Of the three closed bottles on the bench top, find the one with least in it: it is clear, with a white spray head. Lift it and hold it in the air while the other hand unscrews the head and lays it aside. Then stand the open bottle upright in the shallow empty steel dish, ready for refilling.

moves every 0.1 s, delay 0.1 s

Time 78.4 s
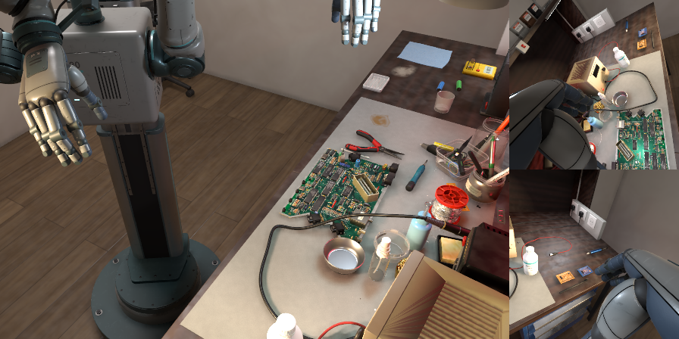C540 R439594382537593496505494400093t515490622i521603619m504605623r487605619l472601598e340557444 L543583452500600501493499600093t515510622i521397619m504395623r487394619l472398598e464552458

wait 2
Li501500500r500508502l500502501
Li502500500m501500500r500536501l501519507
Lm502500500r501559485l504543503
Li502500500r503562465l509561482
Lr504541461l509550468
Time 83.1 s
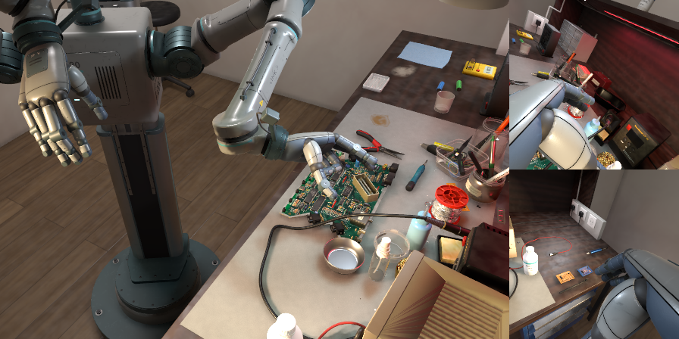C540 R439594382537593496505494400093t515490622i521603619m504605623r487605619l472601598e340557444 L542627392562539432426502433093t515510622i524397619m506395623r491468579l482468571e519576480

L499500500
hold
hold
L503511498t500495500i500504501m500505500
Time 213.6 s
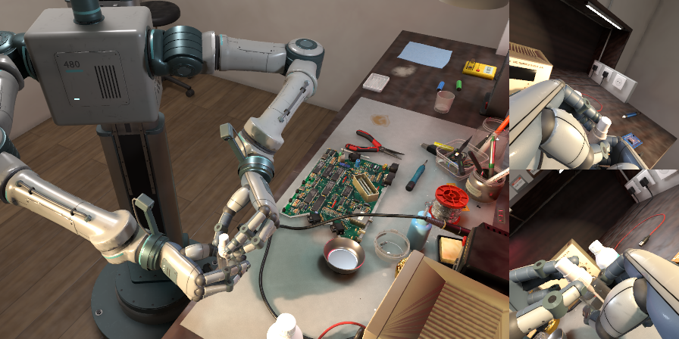C540 R494647362595514528528502404001t513537620i522556621m505551621r492529563l482531557e369632417 L487635362438543434434518573020t515471622i524436623m506435624r491468578l482468570e530621493

Lt505462482i497515495m499519491l502501496
Lt506461479i497519494m499521490r500501496
Lt505462479m499521489r500501496l502501496
Lr500501496l502501496
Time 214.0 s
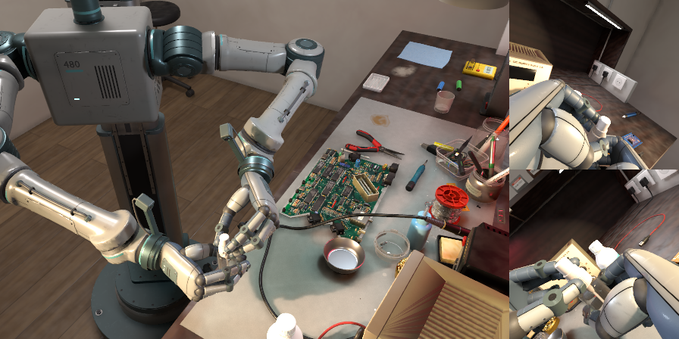C540 R495647362595514528528502404001t513537620i522556621m506551621r492529563l482531557e370632417 L487635362438543434434518573015t515468622i523438623m507437623r491469575l483469567e531621493

Lr500501496
R500500500 Lr500501496l501501496
R500500500500501500500
R500500499500506500500 Lr500501496l500500497
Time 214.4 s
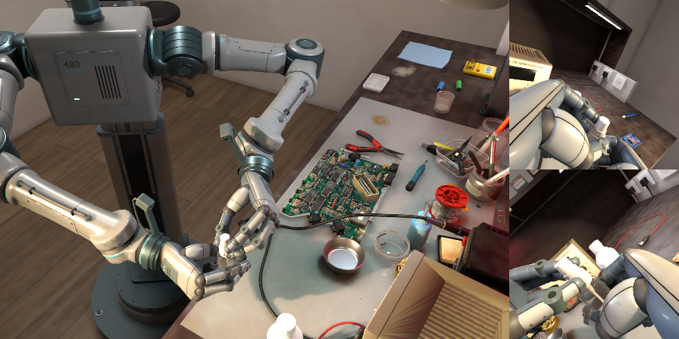C540 R495647362595514528528502404002t513537620i522556621m506551621r492529563l482531557e369632417 L487635362438543434434518573015t515467622i522438623m503437623r492471571l484470562e531621493

R499500499501513500500 Lr500501496
R499500499501516500500
R499500499501515500500 Lt505463479i498519493r500500496l500499499
R499499499501509499500e500509502
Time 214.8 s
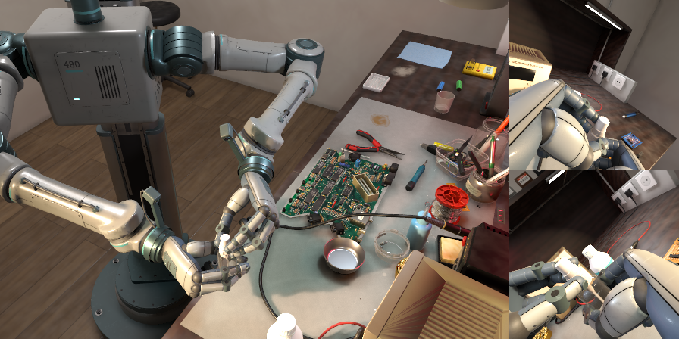C540 R495647361598514513513503401001t513537620i522556621m506550621r492529563l482531557e368633417 L487635362438543434435518573015t514467622i522437623m503437623r492472568l483470559e531621493

R499499499500504499500 Lt505464480i498520493m502522489r500500496l500499499
hold
hold
R499500500501509500500 L500500502500489499500
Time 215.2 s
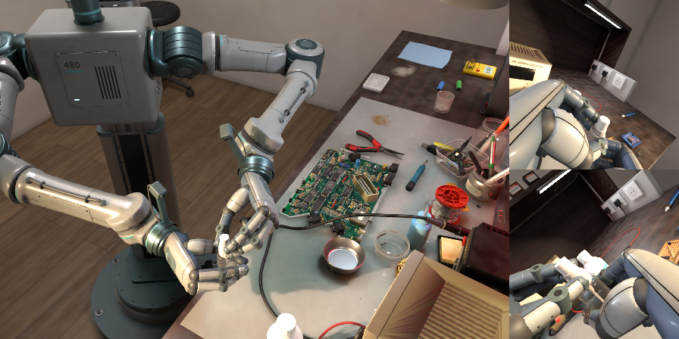C540 R494647361599514505505503400001t513537620i522556621m506551621r492529563l482531557e368635417 L487635362438543435435518574015t515467622i523437623m510436623r492472565l483469557e531621493

R499500500502519500500 L499500502499478499500
R498499500502522499500 L498498502497474500500e501466478
R497500500502522499500t504515495i499489496l501500500 L498497502497474500500
R498501500501519500500 L498498501497478500500
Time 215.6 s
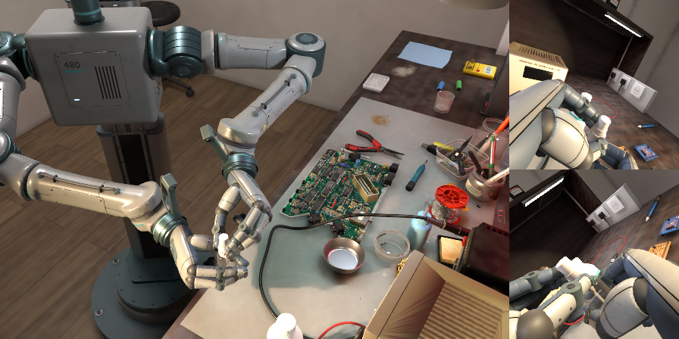C540 R494647359597514481480504402002t513537619i522556621m506552622r492529563l482531557e373637419 L487635363459543419416518552015t513466621i524437623m511435624r492472565l483469557e530609485

R498500500501511500500t505514495m500493496 L501498499497488500500t508466482m494525487r500499498l501500500
hold
hold
R498501501500501499500 Lt511466482
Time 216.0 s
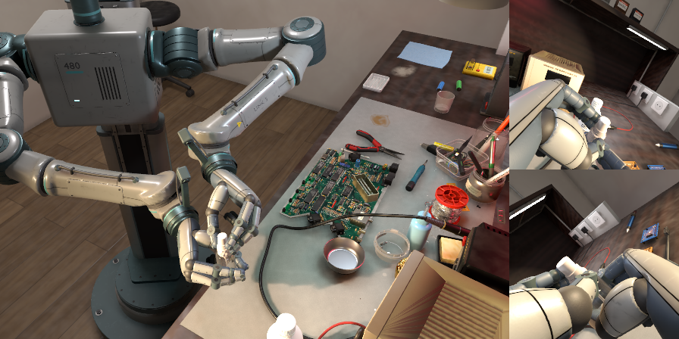C540 R494647359594514469468505405001t514538619i523556621m506552622r492529563l482531557e376636419 L486635363470541414410518540014t511466620i523437623m508435624r492471564l483469556e529603480

L503499499500498499500
hold
hold
Lt505480492i499511497m498515494r500500499
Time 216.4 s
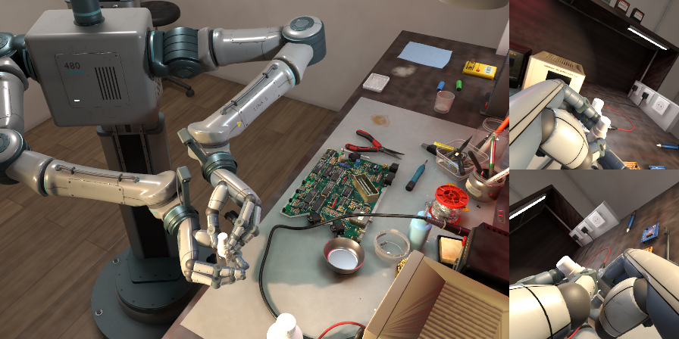C540 R494647359594514469468505405001t515538619i523556621m507551621r492529563l483531556e376636419 L486635363471542414410519539015t512466620i523437623m508435624r492471564l483469556e529602480

Lt500498500i500501500m500501500r500500499
Lt500502500i500498500m500498500r499500500
Rt502513496 Lt500503500i499496500m501495500r499500500
Lt501508499i500490500m500489499r500500503l500500502
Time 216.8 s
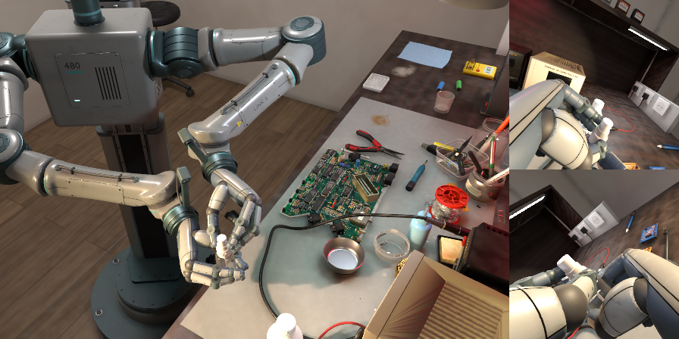C540 R494647358594514468467505406000t516538619i523555621m506550621r492529562l483531556e375636419 L487635363472541413410519539019t512470621i523436623m507435624r492471565l483469556e529602480

Lt502508500i500493500m499493499r500499505l500501505
Lt503507500r500499505l499499507
Rt500514495m499495498 Lt504505501l500500508
Lt502501501m500501500r499499503l500499508
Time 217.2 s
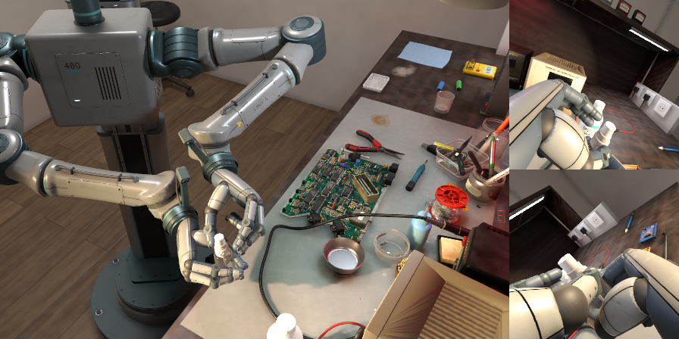C540 R494647359594514468467505406000t516537620i523554621m506550621r492529563l483531556e375636419 L487635363472541413410519538036t514478621i523429623m507427623r492470570l482469562e528602480

Lt501498501r499499503l500499506
R501500500500498500500 L500500500501501500500i500499500r499499503l500498505
R501500500500495500500 L501500499502504500500t499498500r500499503
R500500500499491500500 L501500499504508499500
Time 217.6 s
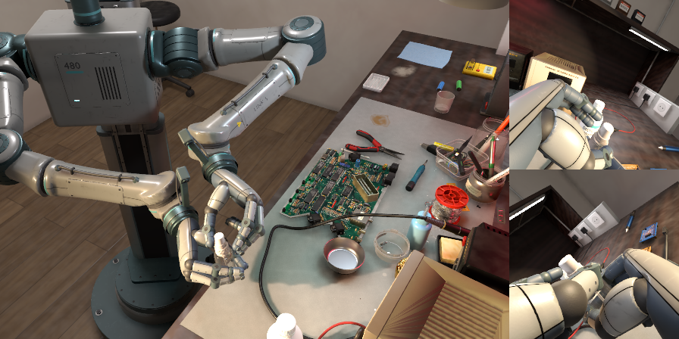C540 R494647359594514469468505405000t515537620i523554620m506551621r492529563l483531556e375636419 L487635363472542414410519539035t516478622i523428623m507428623r491469574l482469567e529602480

R500499500499488500500 L502500499506511499500r500500502l500499502
R500500500499486500500 L502499499508513499500
R501500501499484500500 L502499499508515499500
R501500500499483500500 L501500498508516499500
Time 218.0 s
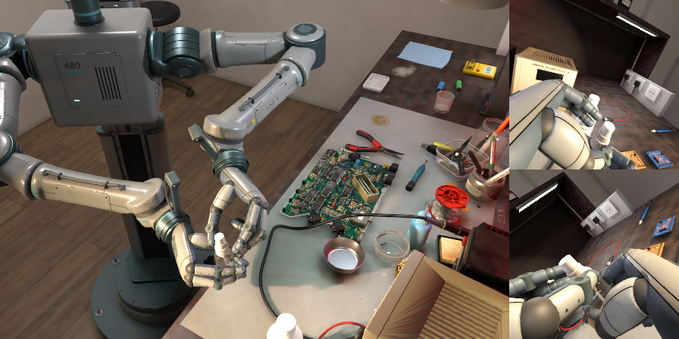C540 R494647360598513488487504401000t515537620i523554620m506551621r492529563l483531556e370636418 L487635362458550424419516556034t515477622i523428623m507428623r491468578l481467570e531612488

R501500500499482500500 L501500498509516499500l501500501
R501500501499482500500 L501499498508515499500
R500499501499483500500 L501498498508515499500
R500499501499485500500 L501499499508514499500
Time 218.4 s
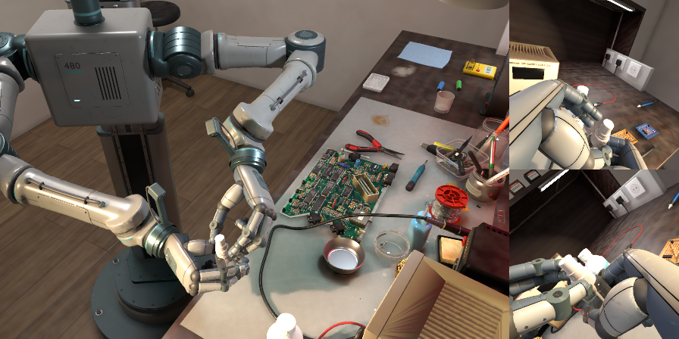C540 R495647361598513511511503401000t515537620i523554620m506551621r492529563l483531556e368634417 L487635362445558440432511573034t515477622i523428623m507428623r491469578l482468570e531614489

R500499501499486500500 L500499499507513499500
R500500502499489501500 L500499499505510499500
hold
hold
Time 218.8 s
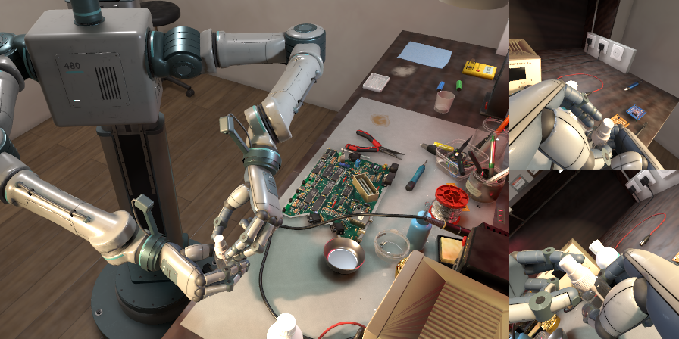C540 R494647362594514530531502405000t515537620i523554620m506551621r492529563l483531556e370631416 L488635362437564457447504584034t515477622i523428623m507428623r491468578l482468570e530608487

hold
Ri499492497 L497500499500500495500e500498497
L496501498501500491500
L497502499501500494500
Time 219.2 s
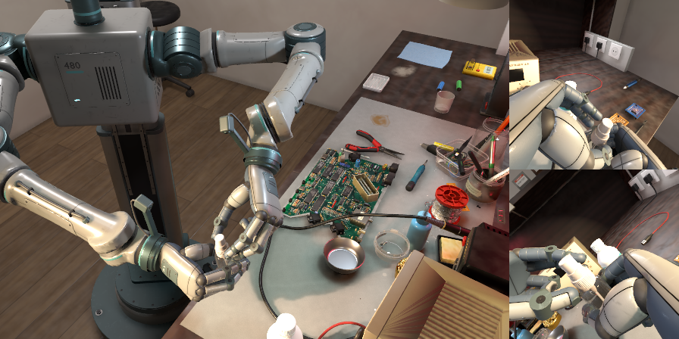C540 R495647362594514531531502405000t515537620i523553620m506551621r492529563l483531556e370631416 L487635362440568458448506585034t515477622i523428623m507428623r491468578l482468570e530607486

hold
Ri498493498
hold
Rt502518492i497490497m499492496 Lt500495500i500503500m500506500
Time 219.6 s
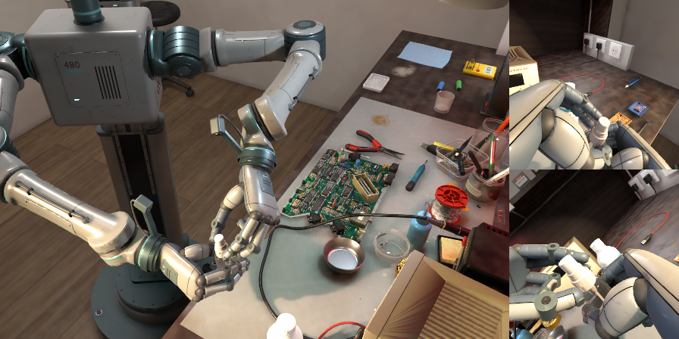C540 R494647362594514531531502405000t515537620i524554621m506551621r492529563l483531556e370631416 L487635362442570458448508585034t515477622i523428623m507428623r491468578l482468570e530606486

Rt504526487i497484494m499489494 L499499500
Rt504528486i497483493 L498499500t500495500m500506500
Rt505530486i496481492m499487494 Lt500496500i500503500m500506500
Ri494484493 Lt500496500i500503500m500506500
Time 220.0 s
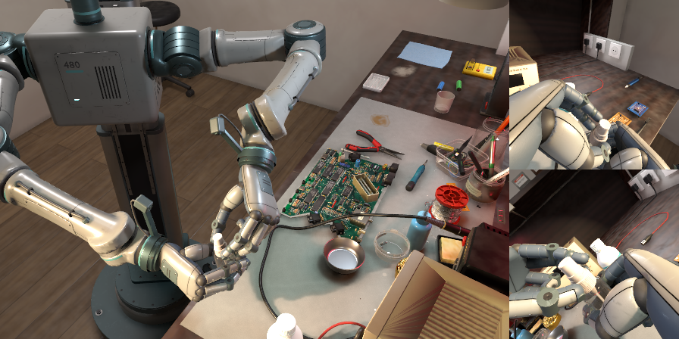C540 R494647362594514531531502405000t514538619i526552620m507549620r492529563l483531556e370631416 L486635362442570458448508585025t515473622i523431623m507434623r491468578l482468570e530606485

Rt505530485i494487494m498487493 Lt500501500m500506500
Rt505528488i495487495m498489494 Li500503500m500501499
Rt504520492i495493497m498493496 Li500503500
Li500503500
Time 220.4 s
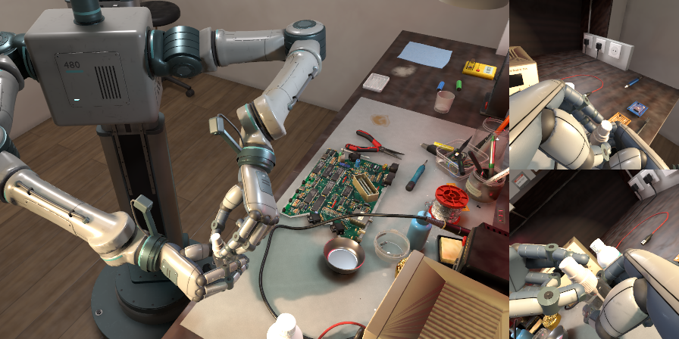C540 R494647362594514531531502405000t514537620i526551620m506549621r492529563l483531556e370631416 L486635362442570458448508585023t515473622i523433623m507438624r491468578l482468570e530606485

Ri496489496 Li500503500
Rt504521492i498487495m501494497 Li500503500
L500500500i500504500m499501500
hold
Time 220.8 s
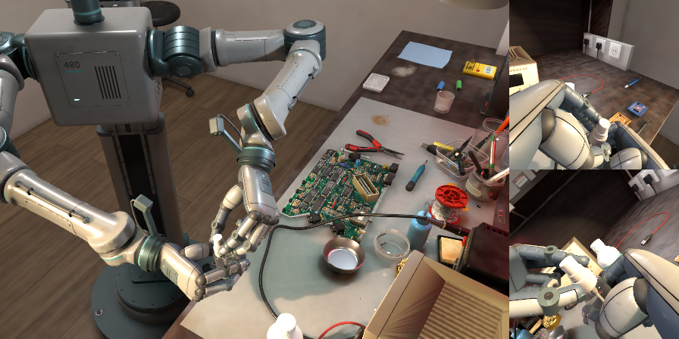C540 R494647362594514531531502405000t514536620i523554621m504549621r492529563l483531556e370631416 L486635362442570458448508585022t515474622i523437623m507436623r491468578l482468570e530606485

Ri496490496m500493497 Li500504499
Li500504499
Lt500498500i500499500
Rt505523490i498488495m500492495 L499500501500500499500t502484495i499506499m500508497r500501498l501500499
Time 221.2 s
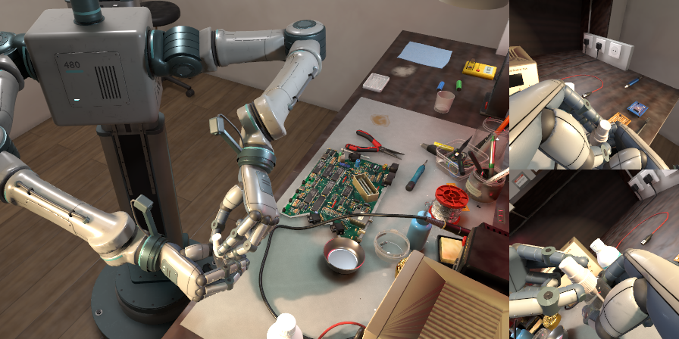C540 R494647363594514531531502405000t514536620i522552620m505549622r492529563l483531556e370631416 L486635362442570458448508585020t515474622i524441622m506437623r491468578l482468570e530606485

Rt505527488i498486494m500490494 L498500502t504470488i497514496m500515493r500501496l501501496
Rt506530485i498484493m499488492 L497501502500500499500t504468484i497517494m499518491l502501496
Rt505526489i499487495m499491495 Lt503476490i498514496m499515493r500501496l502501496
Rt506529486i501484493m500490494 Lt504473488i498516495m499517492r500501496l502500496
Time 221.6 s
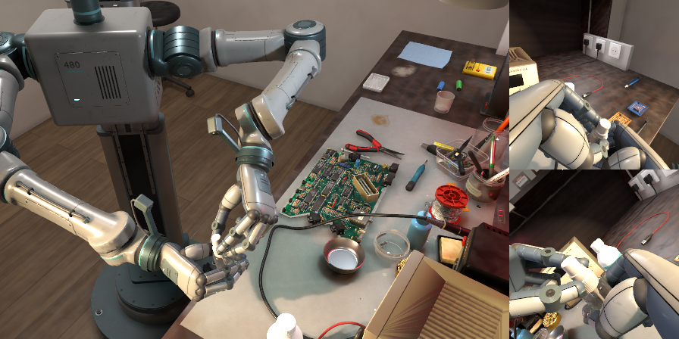C540 R494647363594515531531501405000t514537620i520552620m505548621r492529563l483531556e370631416 L486635362443571458448509585014t515468621i523440622m506437623r491469575l483469567e530606485

Rt506530485m500489494 L499500501t505471486i497519494m500519491r500501496l501501496
R500500499 Lt506466482i496520493m499520490r500501496l501501496
Rt506531485i499485493 Lr500501496l501501496
Lr500501496
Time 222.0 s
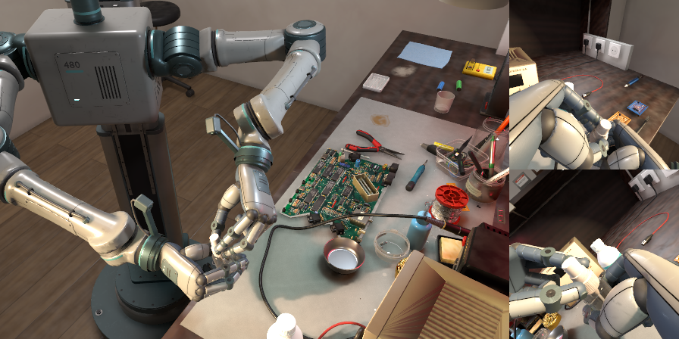C540 R494647363594515531531501405000t514537620i521551620m505548621r492529563l483531556e370631416 L485635362443571458448509585014t514468621i524441622m507438623r492470572l483470562e530606485

Lr500501496l500500498
Rt504524490i499490496m500491495 Lt506469484i498519493m502519491r500501496l500500498
Rt501508497i500497498m500497498 Lt506471486i498517494m502517492r500500496
Rt500499500i500501500m500501500l500500499 Lt505474488i498516495m501516493r500500496l500499499
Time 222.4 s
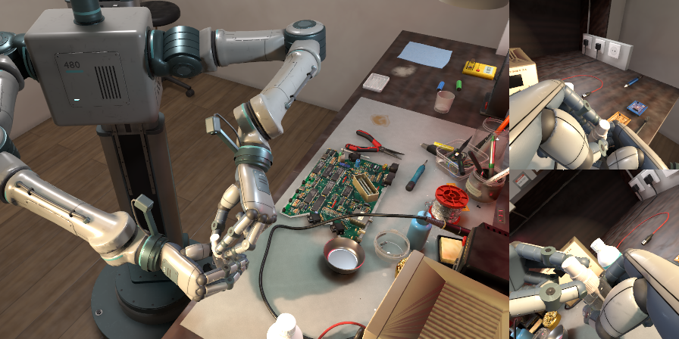C540 R494647363594515531531501405000t513536620i520552620m505548621r492529563l483531556e370631416 L485635362443571458448509585014t514468621i524441622m507438623r492472567l483470558e530606485

Rt501498500i501501500m500503500l500500499 Lt504475489i496515495l500499499
Rt501497500i500505501m500505500l500500501 Lt504476490i498513496m498515493r500500497
Rt502485501i501518502m500527501r500499505l500500502 Lt504476490i498511496
Rt503481501i502524501r499502512l500501507 Lt503476490m498513494r500499498
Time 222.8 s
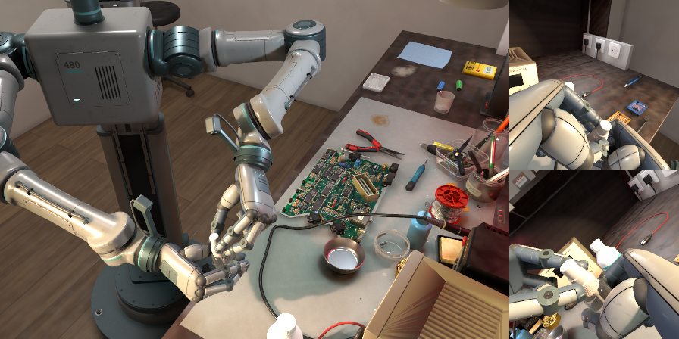C540 R494647362594514531531502405006t513532620i521554621m505551621r492529563l482531556e370631416 L485635362443571458448509585014t515469621i523442622m507438623r492472565l483469556e530606486

Rt502486501i502518501m501520501l500501511 Lt502479491i498507498m499510496
Rt501497500i502508500r499502510l500502509 Lt501483494i499504499m500507498
Rt500502500r499503509l500501507
Rr499504509l500501504
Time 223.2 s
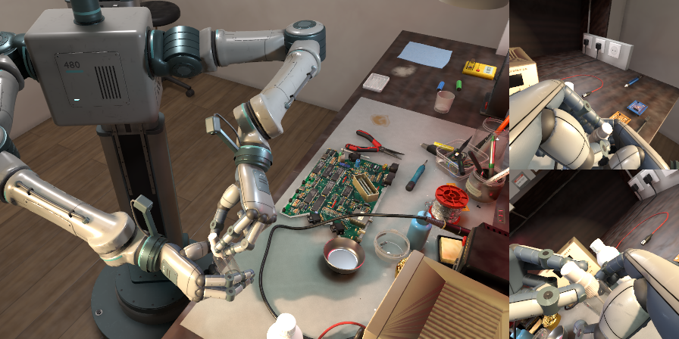C540 R494647362594514531531502405045t515516622i523576622m506576623r491530574l482531566e370631416 L485635362443571458448509585014t516470622i523443622m505439622r492471564l483469556e530606486

Rr499504508l500500504 Lt501484494m500508497
hold
Rr500502504
Rr500500501
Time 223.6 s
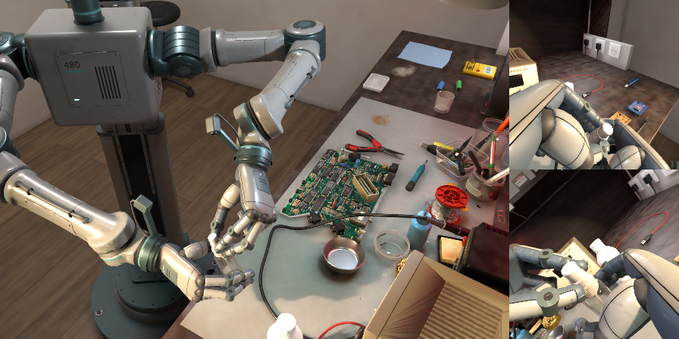C540 R494647362594514531531502405042t515518621i523576623m506576623r490534583l482532570e370631416 L485635362443571458448509585014t515470622i523443622m506438623r492471564l483469556e530606486

Rr501499500
hold
Rr501499499
hold
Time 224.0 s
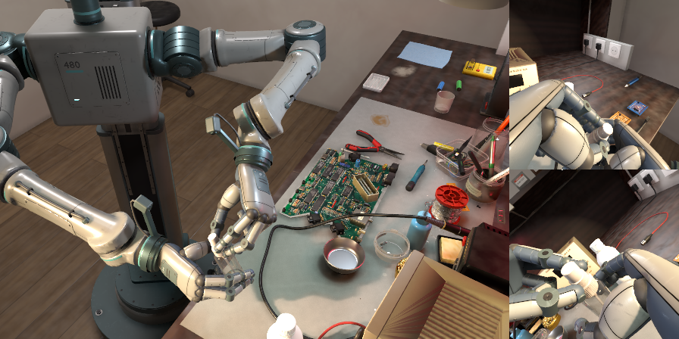C540 R494647362594514531531502405042t515518621i523576623m506576623r491533583l482532571e370631416 L485635362443571458448509585014t515470622i523443622m506438623r492471564l483469556e530606486

R499500500500500499500 L501500500500500502500
R497499500500500498500r500499499 L502500499500500504500
R495499499501500497500r499499498 L503500499500500506500
R493500499501501496500r499499497 L504500499500500507500
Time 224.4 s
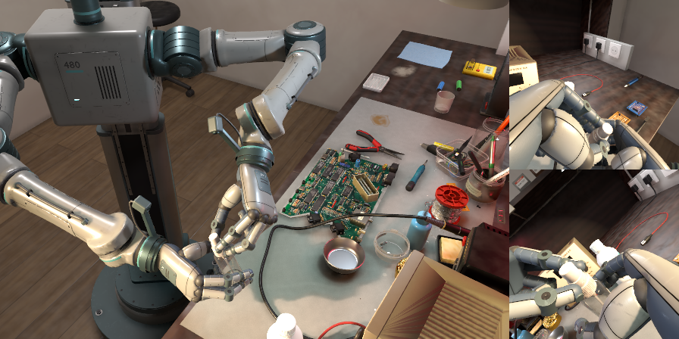C540 R493647362594512531531501405042t515518621i523576623m506576623r492532582l482532571e369633417 L486635362441569458448506585014t515470621i523443622m506438623r492471564l483469556e530607486

R492499499501501495500 L504500499500500507500
R491499498502501494500r500499497 L505500498501500508500
R491499498501501494500 L504500498501500507500
R491499498501501495500r501500498 L504500499500500506500
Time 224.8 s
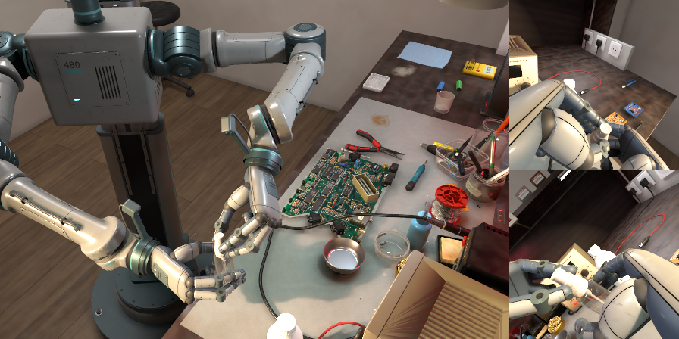C540 R490646362595504530530501405042t515518621i523576623m506576623r491531579l482532571e365639418 L488635361433562459447500585014t515470621i523443622m506438623r492471564l483469556e530608486

R493499499501501497500 L503500500500500505500
R496499500501501498500 L502500500500500503500
R498500500
hold
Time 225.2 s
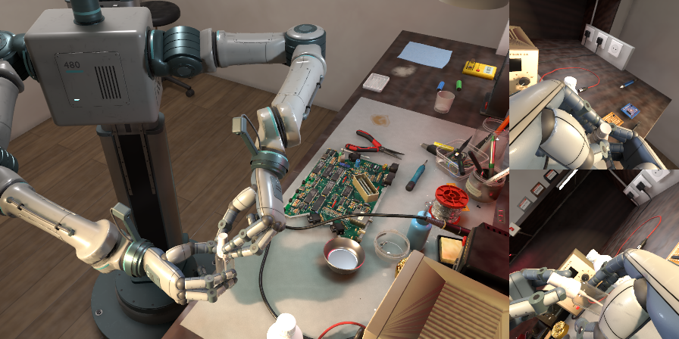C540 R487645361596500529529500404043t515518621i523576623m506576623r492532578l482532570e364642419 L489634361430558459447496585014t515470621i523443622m506438623r492471564l483469556e530609487

hold
hold
R499500501t500504500i500496500m500495500 L500499499506500501500
R498500502 L500499498511500501500
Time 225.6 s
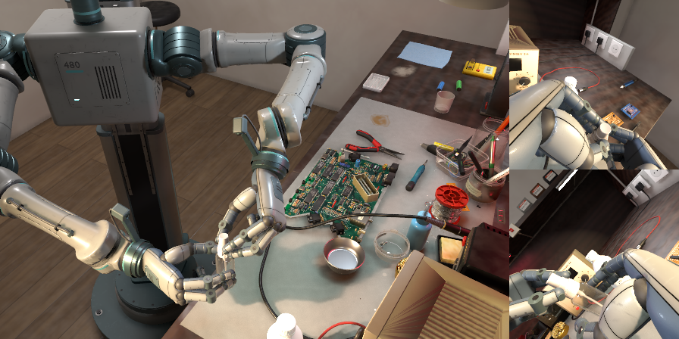C540 R487645361596500529529501404042t515518621i523576623m506576623r492532578l482532571e363642419 L489635361430558460447495585014t515470621i523443622m506438623r492471564l483469556e530607486

Rm500495500 L499499498511500501500t502483494i499506498m500509496
R499500500t500503501i500497501m500501500 L499499498507500501500t502484494i499505498m500508496
Rt500503501 L500499499504500500500
Rt500503500i500496500m500502500
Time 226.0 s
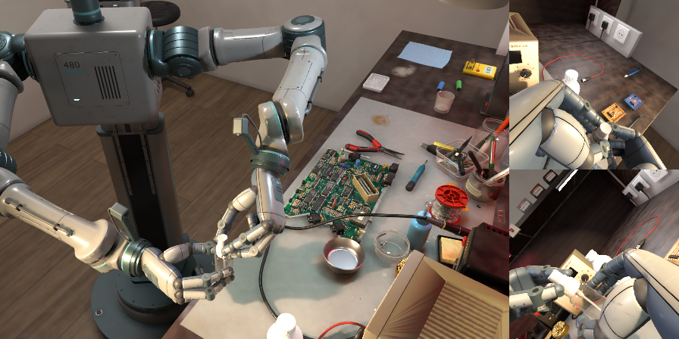C540 R487645362596500529529501404034t515523622i523571623m506572623r492532578l482532571e363642419 L488634361429563468447483583014t516469621i524442622m506438622r492471564l483469556e529601482

Rt500505500i500491500
Rt500505500
Rt500505500i500498500 Lt500485495m499508497
Rt501509498i499493499m500495499r500499499l501500499
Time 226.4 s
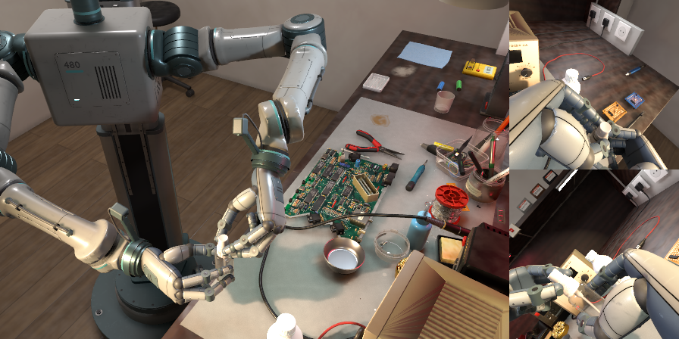C540 R487645362596500529529501404030t515525622i524568624m506574623r492532578l482532571e363642419 L488634361429563468447482583014t516469621i524442622m506438622r492471564l483469556e529601482

Rt502518493i498489497m500490497r500499496l501500497
Rt503525490i498483496m500487496l502499496
Rr500499496l502499496
Rt503524491i498481496m500489497r500499496l502500496
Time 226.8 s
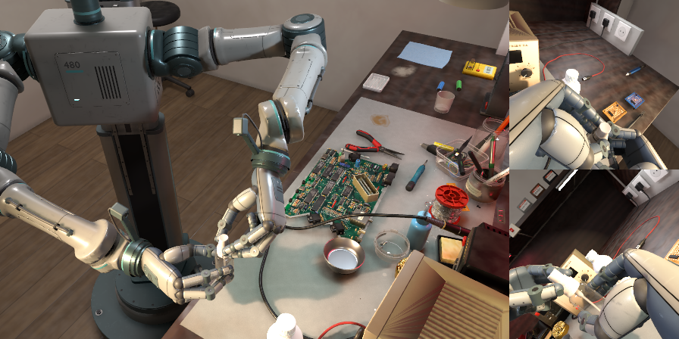C540 R487645362596500529529501404025t515529621i524568623m506569622r492531575l482531567e363642419 L488634361429563468447482583014t516469621i523442622m506438622r492471564l483469556e529601482

Rr500499496l501499496
Rr500499496l501499496
Rt503525490m499491497r500499496l501499496 Lt500488496i499504499m500506498
Rr500499496 Lt500496499i500501500m500502499
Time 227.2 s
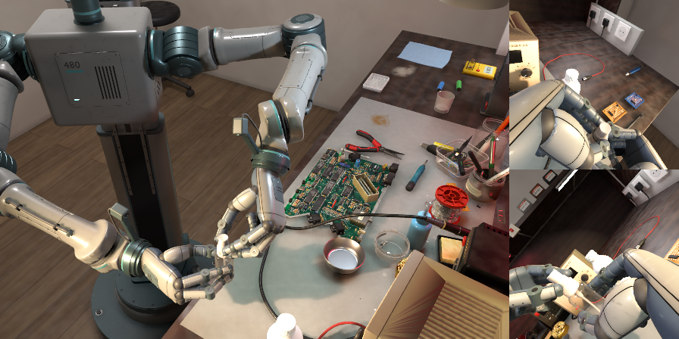C540 R487645362596500529529501404024t515528622i524567623m507568622r492530571l483530563e363642419 L488634361429563468447482583014t515469621i523442622m506438622r492471564l483469556e529601482

Rr500499496l501500497 Lt500501500i500499500m500499500r500500501
Rr500499496 Lt500503500i500497500m500497500r500499500
Lt500504500i500495500m500495500r500500499
Rr499500496l500501499 Lt500506500i500491501m500492500r500500503l500500506
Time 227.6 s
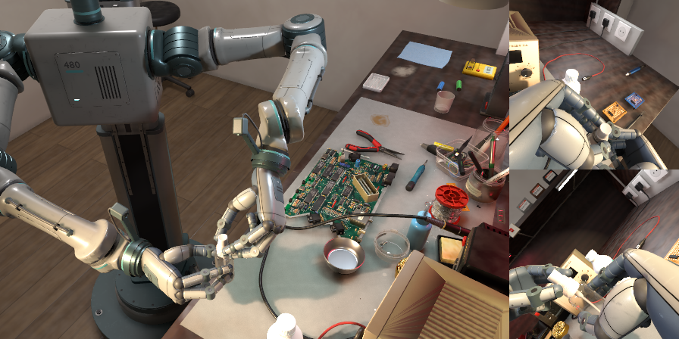C540 R487645362596500529529501404024t515528622i524567623m506568622r492528567l484530559e363642419 L488634361429563468447482583018t515472622i523441622m506437622r492471565l483469556e529601482

Lt500505500i500491501l500500505
Lt500504500i500493501r499499510l500499509
Lt500501500i500496500l500500505
Rt506526490r500500498 Lt500499500i500497500m500499500r499499506l500500506
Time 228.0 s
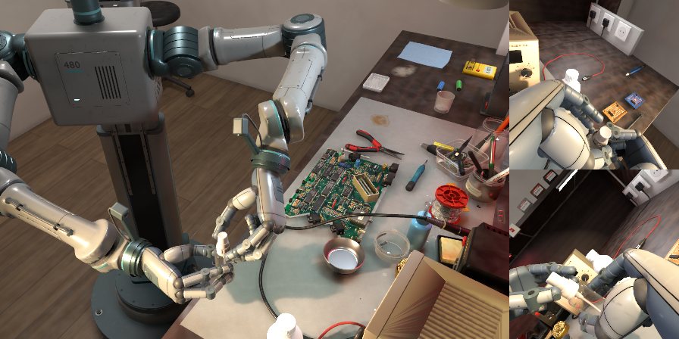C540 R487645362596500529529501404024t513527622i524566623m506568622r492528565l483531557e363642419 L488634361429563468447482583033t515478622i523431623m506429622r492471571l482469563e529601482

Lr500499503l500500505
Lr500499503
hold
Ll500499502
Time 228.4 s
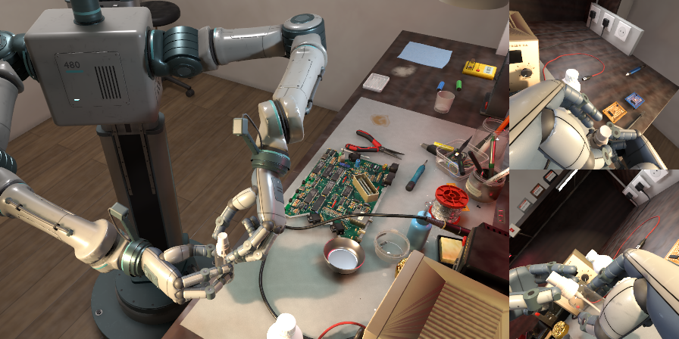C540 R487645362596500529529501404024t514527622i524566623m506568622r492528565l483531557e363642419 L488634361429563468447482583033t515477622i524429623m506429622r492469576l482469568e529601482

L500500500499500500500
L499501502495500499500l500499502
L499502503492500498500
L499502503490500497500
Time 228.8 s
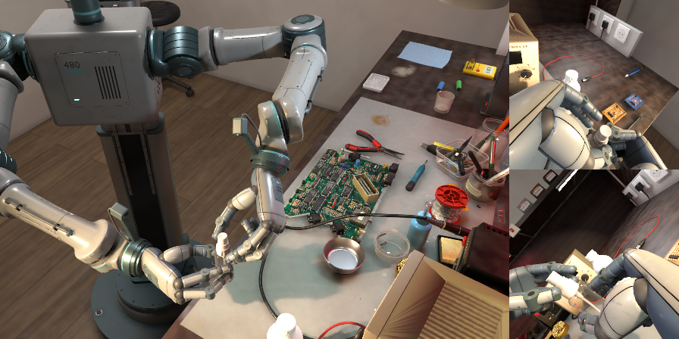C540 R487645362596500529529501404024t514527622i524566623m506568622r492528565l483531557e363642419 L488635361430562465447487584033t515477622i523428623m506429622r491469578l482468570e530605484

L498502503490500497500
L498501502494500498500
hold
hold
